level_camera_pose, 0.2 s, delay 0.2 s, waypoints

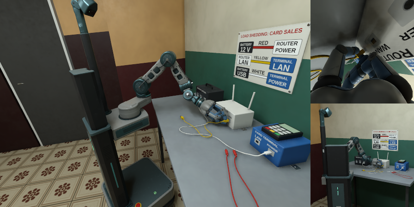R 373 440 721, 68 41 -61, 30 -91 -27, 4, tips 0 -24 159, -22 0 96, 0 -1 148, 16 0 128. Base. Camera 497, -4 39 92, 99 10 0
R593610430568541439530409473004t500500500i500500500m500500500r500500500 B500500500

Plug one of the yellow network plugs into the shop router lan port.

R595610430569540440529408473000t500511496i498500503m500491495r503500497
